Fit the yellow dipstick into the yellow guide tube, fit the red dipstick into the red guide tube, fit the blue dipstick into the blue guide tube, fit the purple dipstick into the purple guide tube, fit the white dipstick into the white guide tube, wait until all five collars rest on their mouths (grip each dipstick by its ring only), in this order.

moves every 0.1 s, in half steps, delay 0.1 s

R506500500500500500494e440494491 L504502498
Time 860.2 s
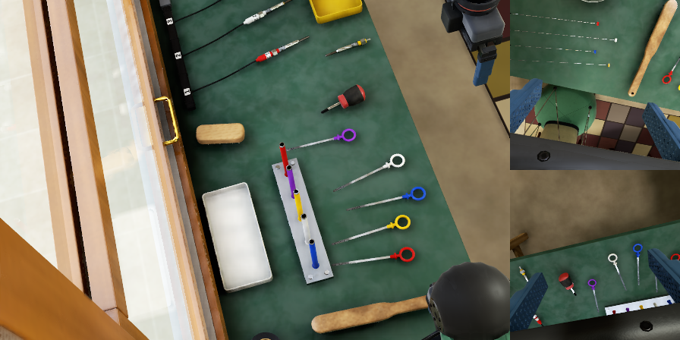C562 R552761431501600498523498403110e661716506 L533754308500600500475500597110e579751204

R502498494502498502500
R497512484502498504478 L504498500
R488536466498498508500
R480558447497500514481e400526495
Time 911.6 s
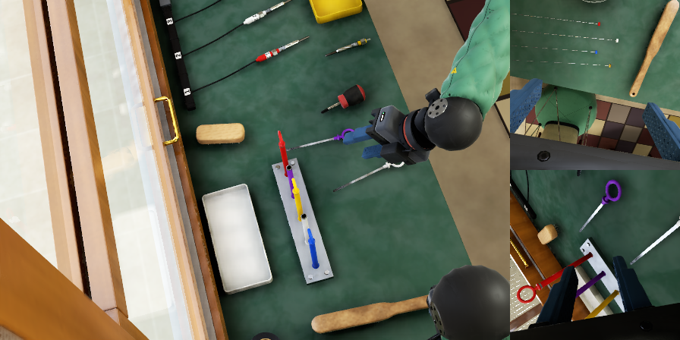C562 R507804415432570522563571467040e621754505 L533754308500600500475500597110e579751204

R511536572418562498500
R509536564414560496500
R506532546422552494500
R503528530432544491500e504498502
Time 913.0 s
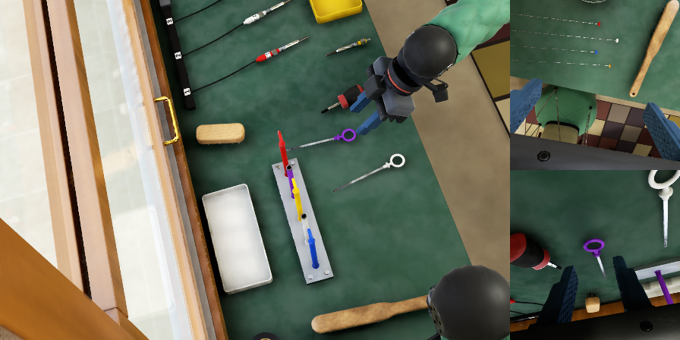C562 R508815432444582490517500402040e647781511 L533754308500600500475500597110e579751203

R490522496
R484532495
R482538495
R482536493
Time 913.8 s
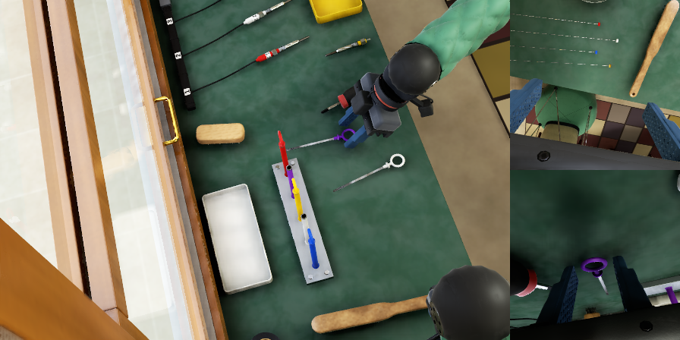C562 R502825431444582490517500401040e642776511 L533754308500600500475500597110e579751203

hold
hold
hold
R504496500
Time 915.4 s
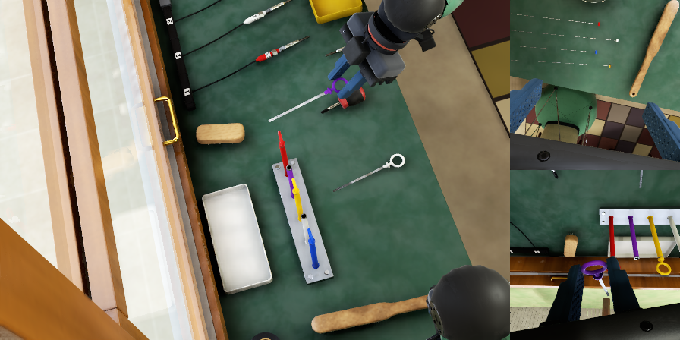C562 R500773426446583491539515409027e630761509 L533754308500600500475500597110e579751203

R482394457544428504500e422372455
R482406457548420508500e428384453
R480428457553414512500e432400453
R480444459553410514500e440416457
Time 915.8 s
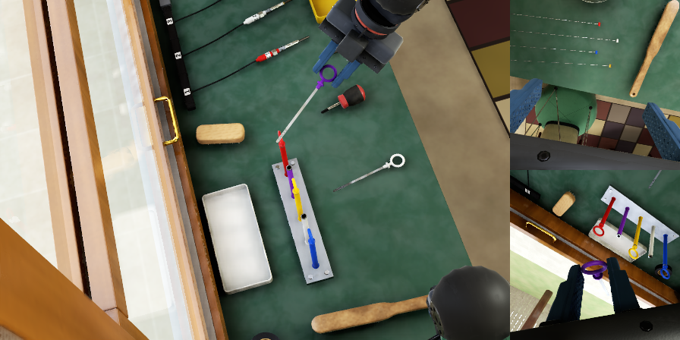C562 R495750416448585491578543455027e621742504 L533754308500600500475500597110e579752203

R480462463553410518500
R480474465553408522500
R478486467553410526500
R479498469553410530500
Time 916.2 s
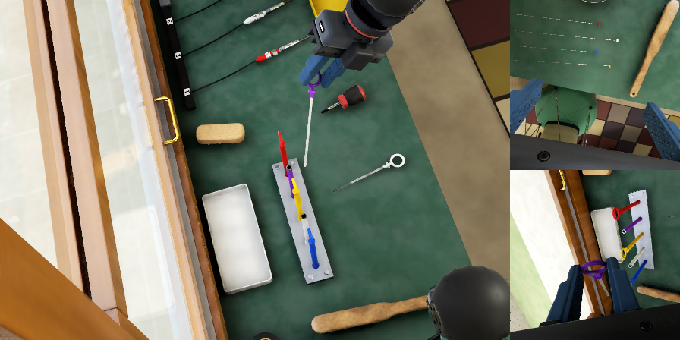C562 R491743410445583488580557519027e616733500 L533754308500600500475500597110e579751204

R477512471556414534500e461480476
R475522473558416537500e461490478
R471536477562420541500e463492480
R469544479564426541500e461494480
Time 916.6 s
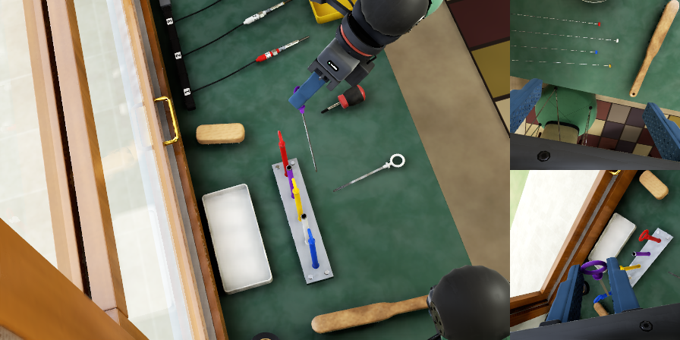C562 R484745403434573482529547584027e615734499 L533754308500600500475500597110e579751204

R471552483562436539500e461492480
R475554487556448534500
R484540493539466524500
R492528496527478515500
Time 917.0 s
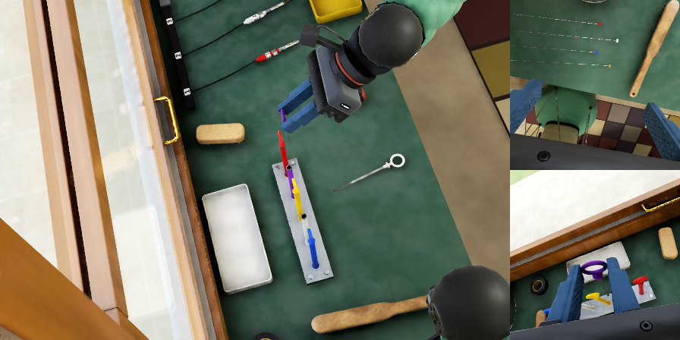C562 R478756400425563481482509598027e615738500 L533754308500600500475500597110e579751204

R498512500512490505500
R502504500
hold
hold
R502504500
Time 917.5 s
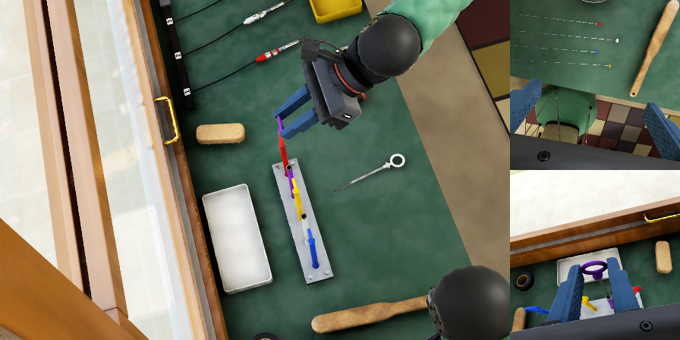C562 R477758400424561481476500597027e614739500 L533754308500600500475500597110e579751203

R502508498498500500500
R502512498
R504512500
R504512500
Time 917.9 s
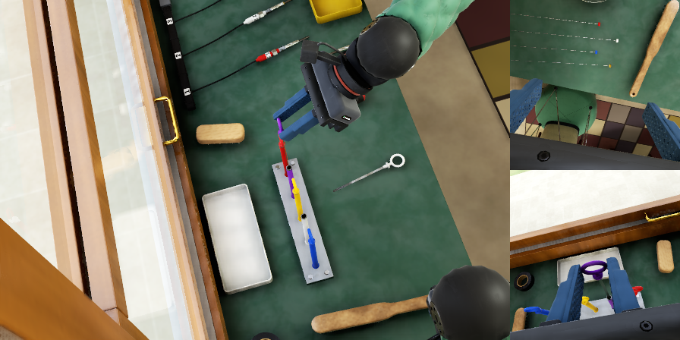C562 R477760400423561480476501597027e614739500 L533754308500600500475500597110e579751203

R504512500
hold
hold
hold
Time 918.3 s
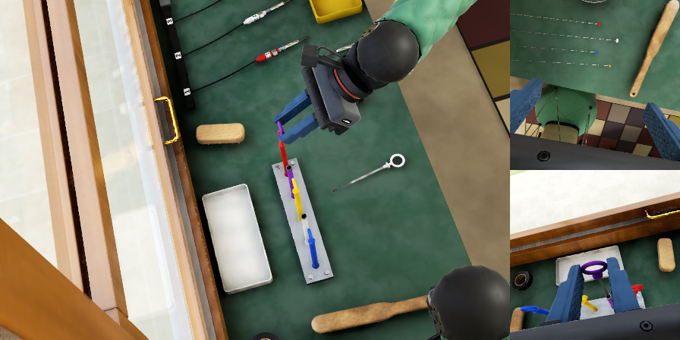C562 R477762400423561480476501597027e615740500 L533754308500600500475500597110e579751203

R504512500
R504524500
R504540500
R504550498
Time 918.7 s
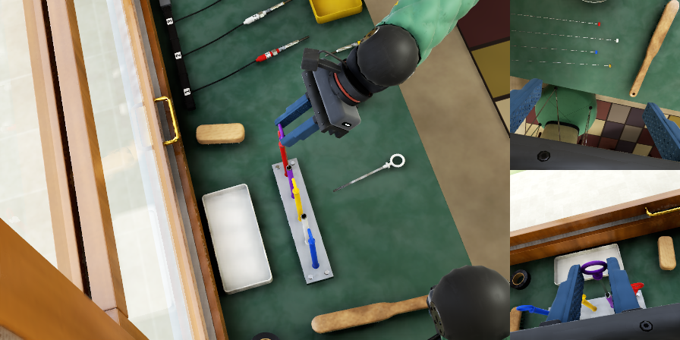C562 R477766400423561480476501597027e615741501 L533754308500600500475500597110e579751203

R504562500
R504564500e457486476
R504564500e455490476
R504564500
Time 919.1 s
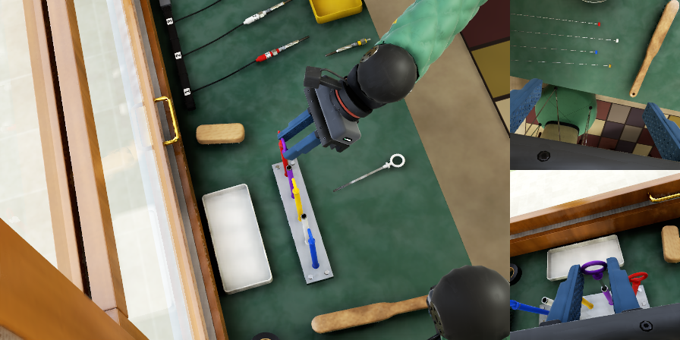C562 R477778400423561480476501597027e615743501 L533754308500600500475500597110e579751204

R504552500
R504542500
R504528500
R504518500
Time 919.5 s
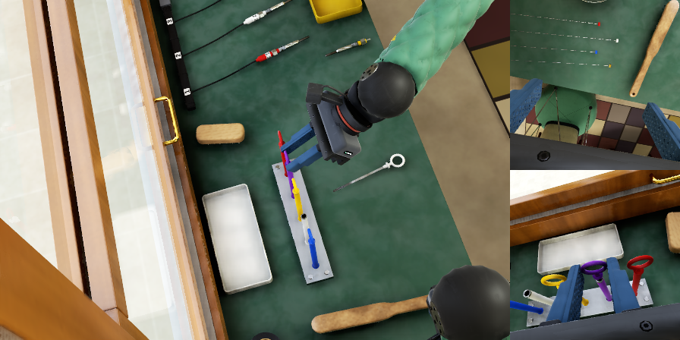C562 R477788400423561480476501597027e614746501 L533754308500600500475500597110e579751203

hold
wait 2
R502500500500500500514
R502500500500500500508
hold
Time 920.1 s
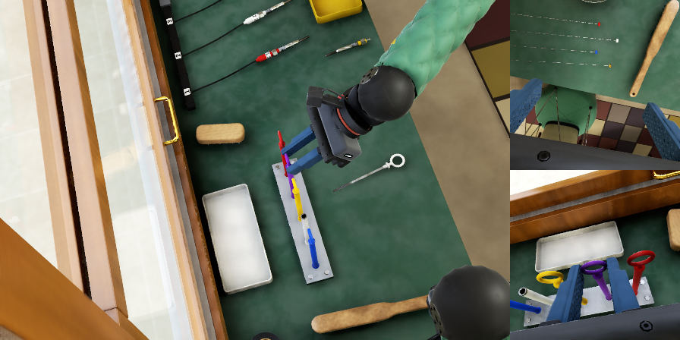C562 R477790400423561480476501597027e614746501 L533754308500600500475500597110e579751203

hold
hold
hold
R506500500
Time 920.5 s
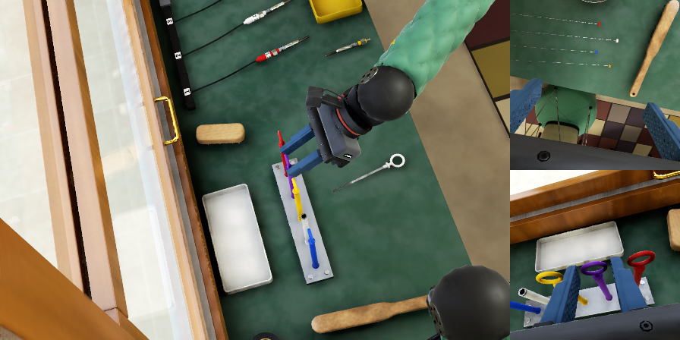C562 R477790400423561480476501597035e614746501 L533754308500600500475500597110e579751203

R518498503
R536498508498502498500
R565502519490516492500
R589508526477534483500
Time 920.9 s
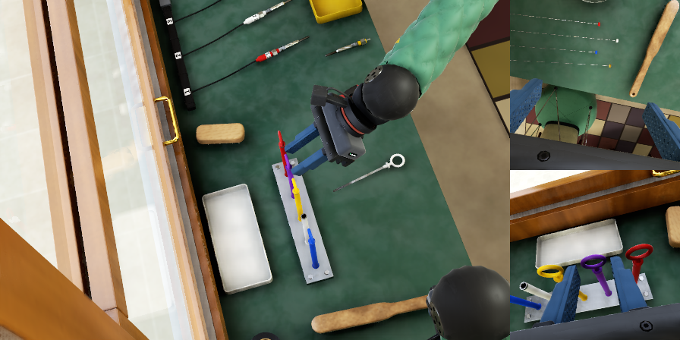C562 R480790401424561480476502597035e616748503 L533754308500600500475500597110e579751204

R595514526461556472500
R593520524448576464500
R585526522442588463500
R579528522442594463505
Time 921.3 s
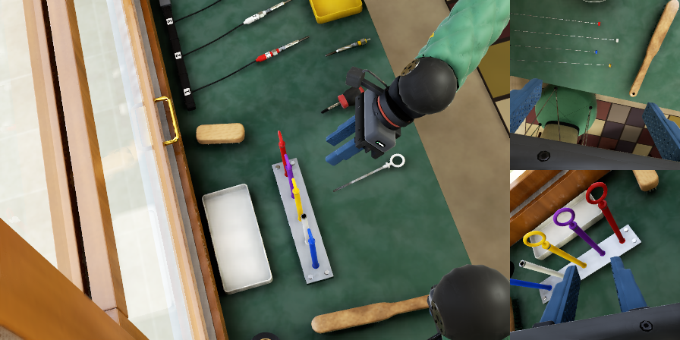C562 R495792405428568488505522597035e625757507 L533754308500600500475500597110e579751203

R575530523444594466500
R573532523445596468500
R569534521445596472500
R565534521443600477500
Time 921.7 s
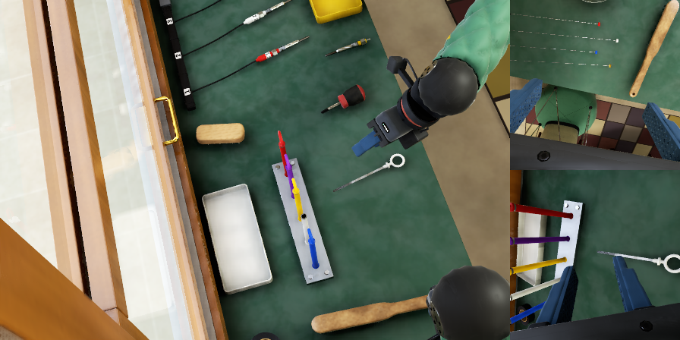C562 R510798410442582500566547558040e629761508 L533754308500600500475500597110e579751204

R559538521441600481500
R553538520439598485500
R543536516437592489500e512506503
R535536514436592491500
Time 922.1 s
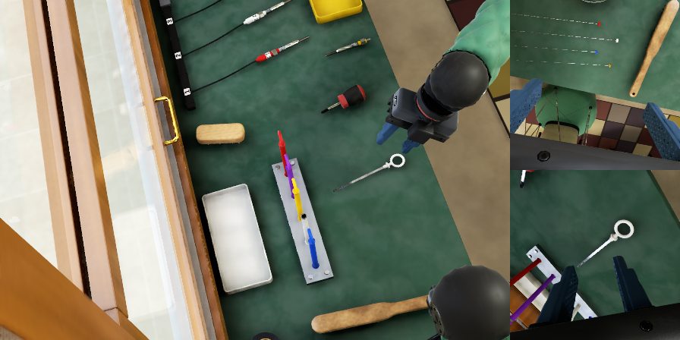C562 R523805414456590499588543481040e637771510 L533754308500600500475500597110e579751204

R527534511436586493500
R516528507444572495500
R508518504458552496500
R504512502472532497500e480476501
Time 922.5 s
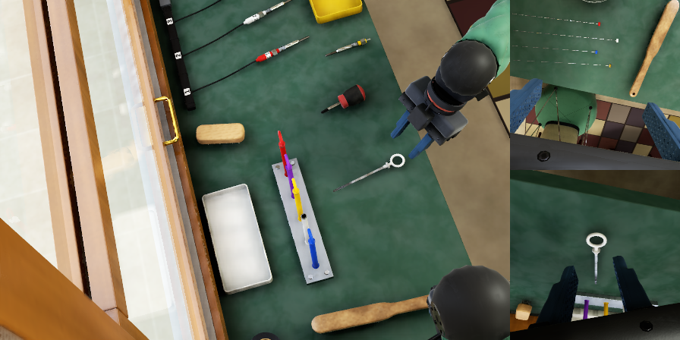C562 R529813417456588485553512416040e649782512 L533754308500600500475500597110e579751203

R504504500486514499500
R504502498
hold
hold
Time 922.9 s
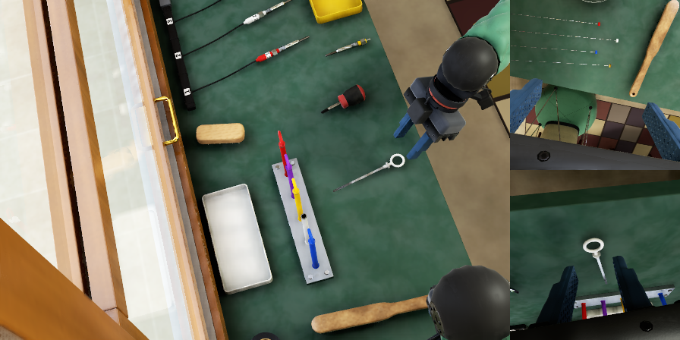C562 R529814417455587480540500408040e653785512 L533754308500600500475500597110e579752203

L504500500
hold
hold
R504500498
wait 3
R500506498
R498512496
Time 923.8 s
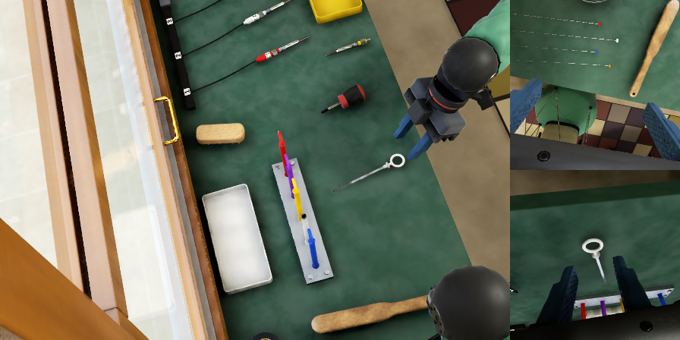C562 R529815417455587480540500408040e653785512 L533754308500600500475500597110e579752203

R492524492
R486534491
R486540491
R488538493
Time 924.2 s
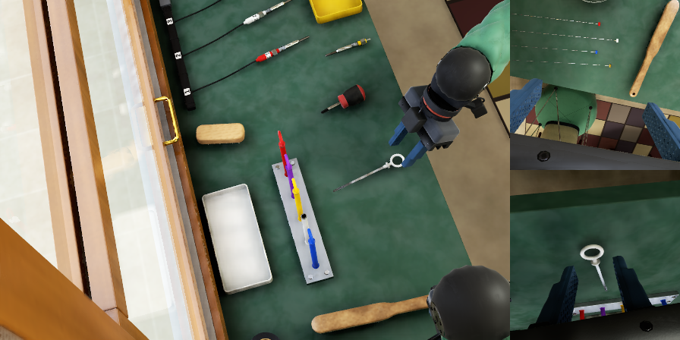C562 R526820416455587480540500408040e650783512 L533754308500600500475500597110e579752203

R494530494
R500518498500500502460
R502510500
hold
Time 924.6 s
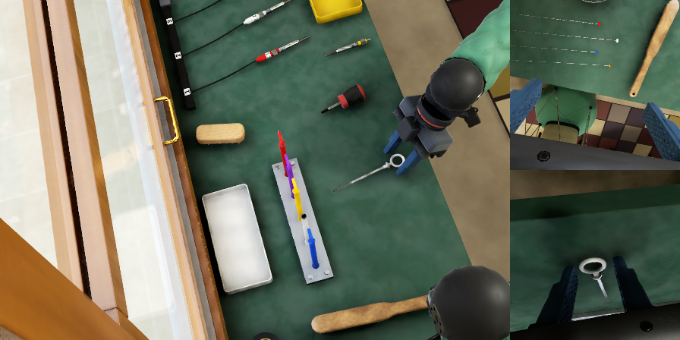C562 R525826415454587480540500408039e648781512 L533754308500600500475500597110e579752203

hold
R504496498
R506484498
R508464498
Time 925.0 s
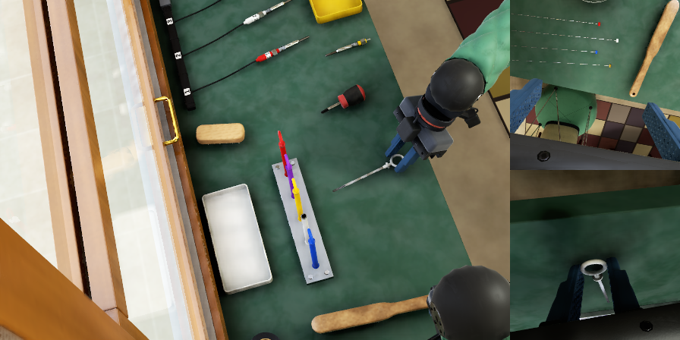C562 R525826415454586480540500408027e649781512 L533754308500600500475500597110e579752203

R508430496504492502500
R508402492512482503500
R503382484526460509500
R497378476539442514500
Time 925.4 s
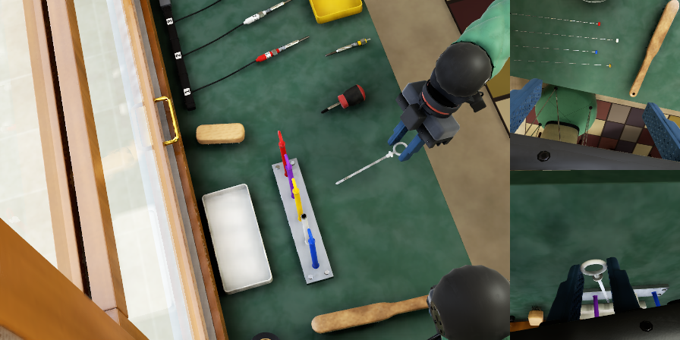C562 R526810414454587481548506412027e647781511 L533754308500600500475500597110e579752203

R491380468547428520500
R484388465551420524500
R478396461553418528500
R472400455553418532500
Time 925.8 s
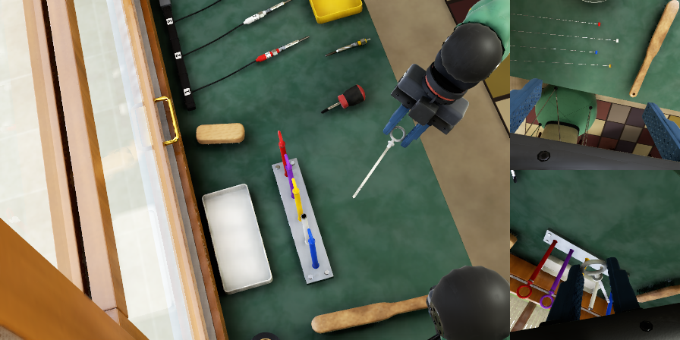C562 R523786408450585486580540455027e637770510 L533754308500600500475500597110e579752203

R464406450556418534500
R458412448556420536500e420388466
R449418444558420537500e420394462
R445428440560422539500e420402458
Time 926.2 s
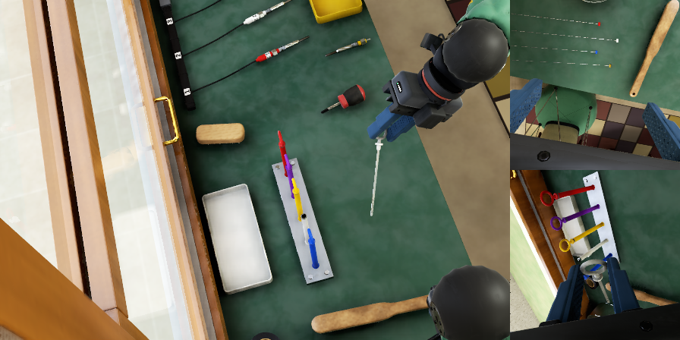C562 R514767398438577486574563524027e627754507 L533754308500600500475500597110e579752203

R437438439562426541500
R431450439564428543500
R423466441570428543500
R422482448574432543500e419422442
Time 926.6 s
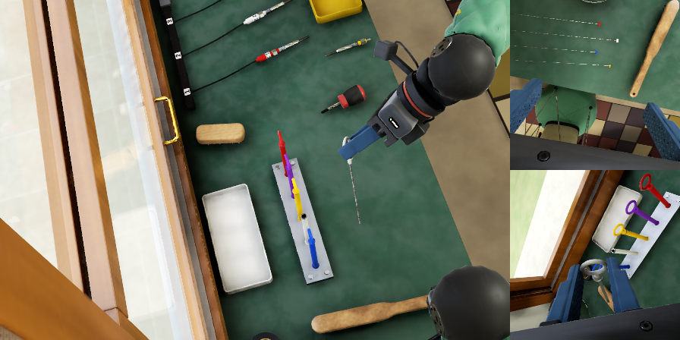C562 R500756385426565482528553580027e617740501 L533754308500600500475500597110e579751203

R426502457570440537500e421436442
R434518467565448531500
R455522482547464522500
R474520491531478515500
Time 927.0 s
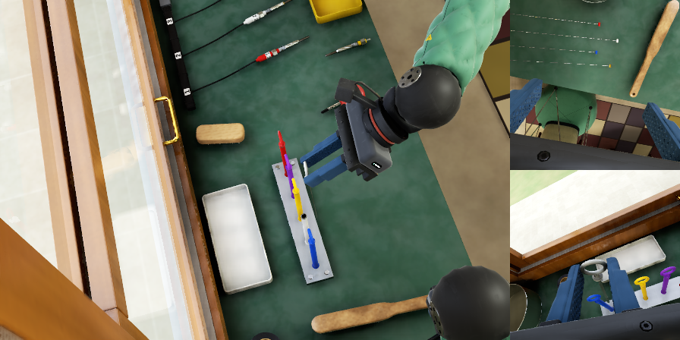C562 R485756377420556480482510598027e608730494 L533754308500600500475500597110e579751204

R490512500514490507500
hold
hold
hold
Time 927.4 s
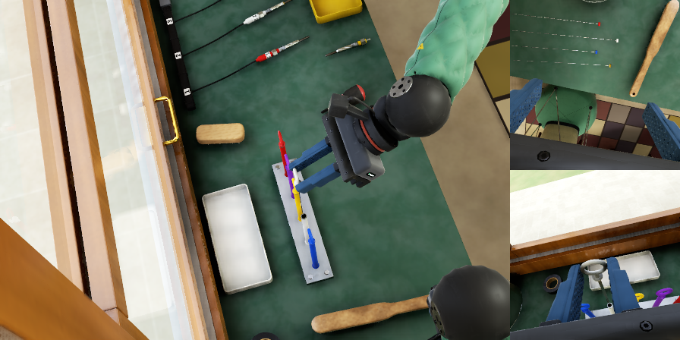C562 R483758377418554479475500597027e606728493 L533754308500600500475500597110e579751204

R504506500
R504512500
R502516500
R502516500
R504514500
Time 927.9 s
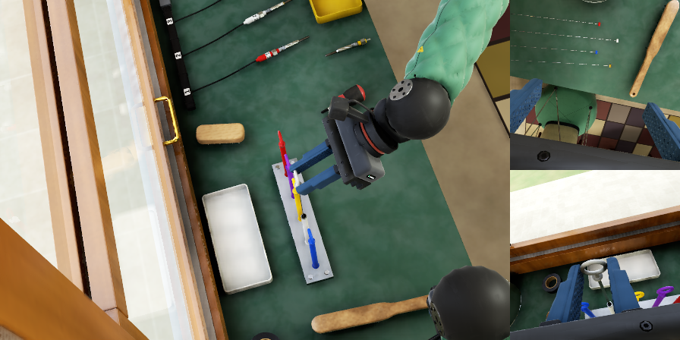C562 R483760377418554479475500597027e606729493 L533754308500600500475500597110e579751204

R504510500
hold
hold
hold
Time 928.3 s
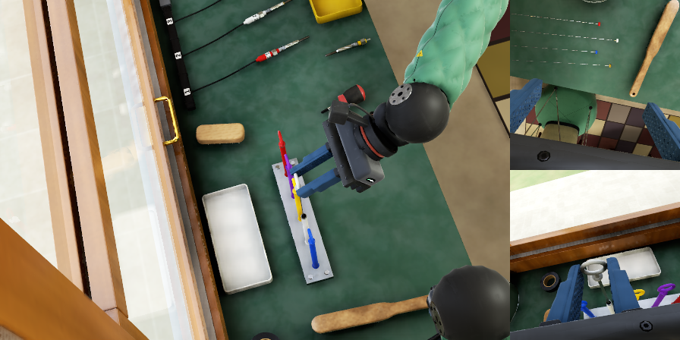C562 R482763377418554479475500597027e605729493 L533754308500600500475500597110e579751204

R504510498
R504524498e457486468
R504542500e457496472
R502552500e455500472
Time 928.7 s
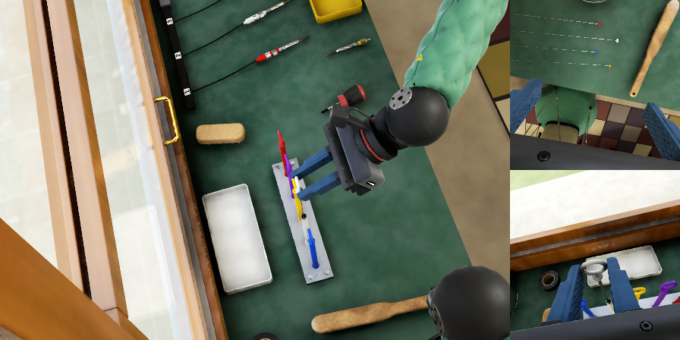C562 R483765376418554479475500597027e605730493 L533754308500600500475500597110e579751204

R504558500e453498468
R504566500e453496468
R504566500e452490466
R504562500e452476462
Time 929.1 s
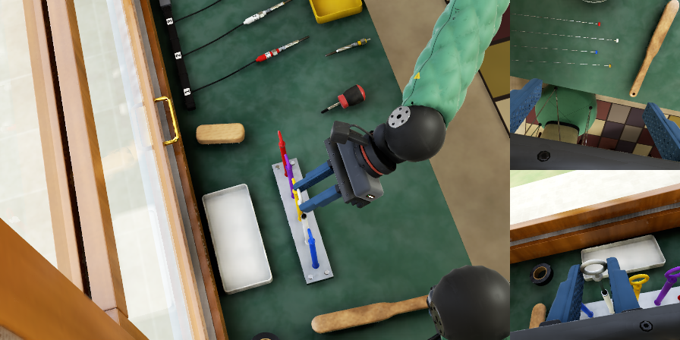C562 R482777377418554480476500597027e604734493 L533754308500600500475500597110e579751204

R504552500
R504542500502500498500
R504530500
R502518500
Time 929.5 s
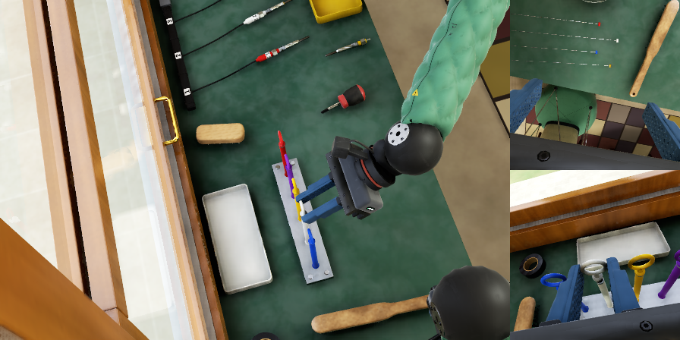C562 R483789376419555480475500597027e602734492 L533754308500600500475500597110e579751204

hold
R504504500
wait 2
R504500500500500500514
R504498500500500500508
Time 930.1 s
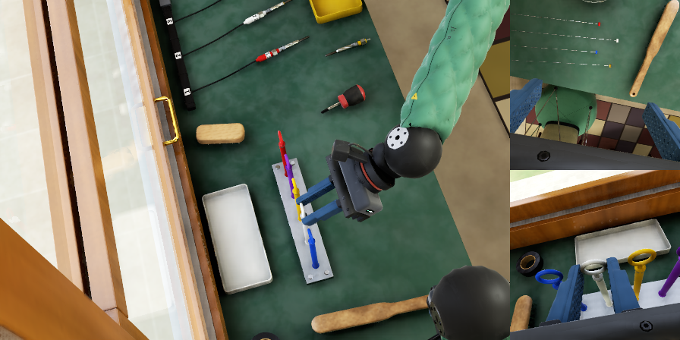C562 R482791377419555480476499597027e601734492 L533754308500600500475500597110e579751204

hold
hold
R508500502
R516496503
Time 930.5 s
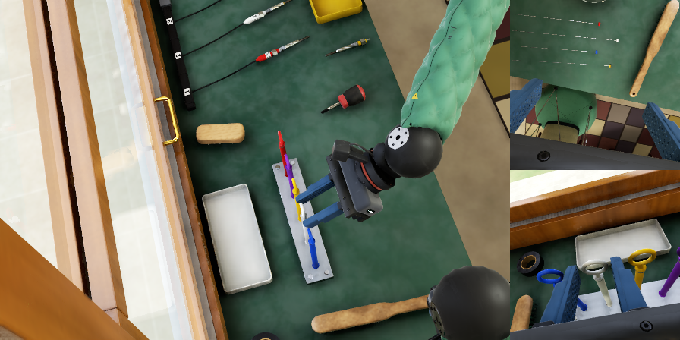C562 R483791376419555480476500597035e601734492 L533754308500600500475500597110e579751204

R532486509
R551472514
R567456517e512504509
R577438521e521508513
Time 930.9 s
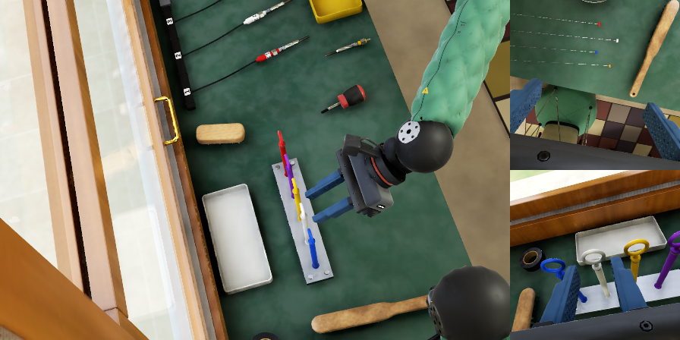C562 R487789378419555480476500597035e606736495 L533754308500600500475500597110e579751204

R575434519500500500535e518502509
R567436515e512496505
R546450510e496486496
R530464507
